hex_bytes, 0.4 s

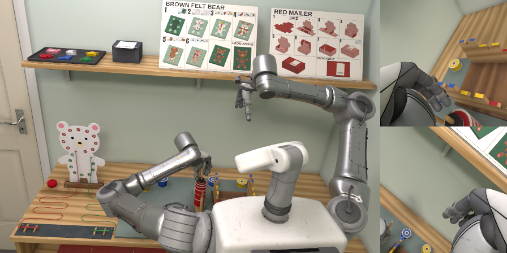R 238 496 1126, 0 100 0, -11 0 99, 104, tips 9 -10 133, 25 112 135, 7 113 135, -11 113 131. L 110 846 1177, 1 100 1, -65 1 -76, 40, tips 14 -23 134, 25 -78 135, 7 -80 135, -11 -43 72. Base. Camera 1058, 3 46 89, 100 -7 0

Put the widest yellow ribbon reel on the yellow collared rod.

8008008008008008000008008008008008008008008008008008008007FE7FC758800800800A0B7FF7F1804800800800800800800800800800800800800
